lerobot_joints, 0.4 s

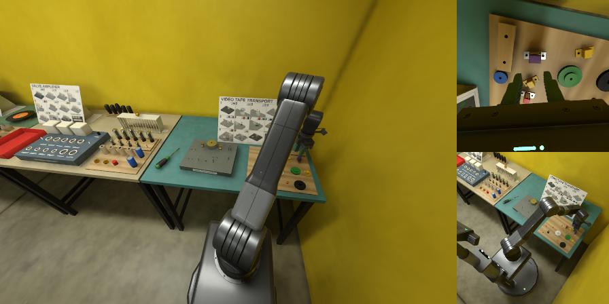R joints 23 54 63 0 63 52, 602 -301 917, 0 0 -100, -97 -26 0, 35. Torso joints 481. Base. Head 8 43. Camera -86 10 1527, 72 10 -69, 14 -99 0
{"j1.pos": 23.1, "j2.pos": 54.3, "j3.pos": 63.3, "j4.pos": 0.2, "j5.pos": 62.6, "j6.pos": 51.8, "grip.pos": 32, "t1.pos": 481.1, "forward.pos": 0.0, "left.pos": 0.0, "turn_left.pos": 0.0, "pan.pos": 8.1, "tilt.pos": 43.5}

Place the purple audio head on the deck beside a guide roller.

{"j1.pos": 25.2, "j2.pos": 56.8, "j3.pos": 61.0, "j4.pos": 0.1, "j5.pos": 62.3, "j6.pos": 58.7, "grip.pos": 32, "t1.pos": 481.2, "forward.pos": 0.1, "left.pos": -0.1, "turn_left.pos": 0.0, "pan.pos": 8.0, "tilt.pos": 43.5}
